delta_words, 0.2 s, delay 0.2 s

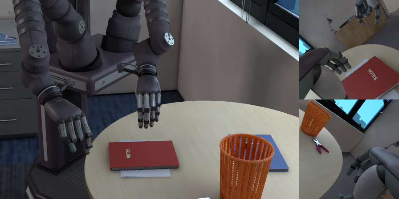R -164 718 1165, 24 94 -24, 67 -34 -66, 29, tips 15 10 140, 15 73 140, 6 35 80, -9 32 70, -22 32 63. L 3 757 1405, 1 94 -34, -3 34 94, 88, tips 15 10 140, 21 -93 141, 4 -93 141, -12 -93 136, -28 -96 121. Camera 1589, 2 43 90, 100 -4 0

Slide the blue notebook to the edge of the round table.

R right 0 open 7t500492501i501512500m500501506r500500503l500500500 L left 1 up 2 tipaway 0 close 1t500500500i500500500m500500500r500500500l500500500
